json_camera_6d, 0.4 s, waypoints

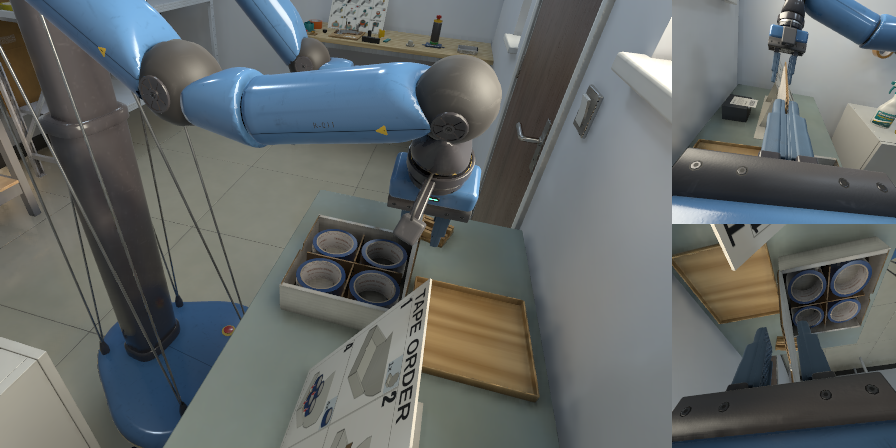R 116 9 550, 4 54 84, -96 -21 17, 30. L 189 -170 729, -27 55 -79, -96 -21 18, 2. Base. Camera 607, 7 -81 -59
{"right": {"position": [0.116, 0.009, 0.550], "rotation": [-0.271, 0.817, -0.509, -0.962, -0.210, 0.175], "gripper": 0.030}, "left": {"position": [0.189, -0.170, 0.729], "rotation": [0.069, -0.806, -0.588, -0.962, -0.211, 0.175], "gripper": 0.002}, "base": [0.000, 0.000, 0.000]}

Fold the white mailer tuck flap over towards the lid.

{"right": {"position": [0.115, 0.009, 0.550], "rotation": [-0.271, 0.817, -0.509, -0.962, -0.210, 0.175], "gripper": 0.030}, "left": {"position": [0.183, -0.170, 0.732], "rotation": [-0.092, -0.828, -0.553, -0.960, -0.074, 0.272], "gripper": 0.000}, "base": [0.000, 0.000, 0.000]}
